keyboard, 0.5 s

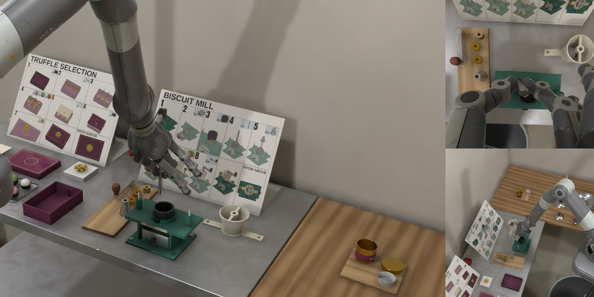R -121 890 1510, 20 91 36, 90 -3 -44, 3, tips 0 -14 175, 30 97 175, 0 12 178, -30 94 176. Base. Camera 1084, 3 47 88, 100 -6 0

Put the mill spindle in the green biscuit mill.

> d12 f3 s37 x3 index 0 -2 1
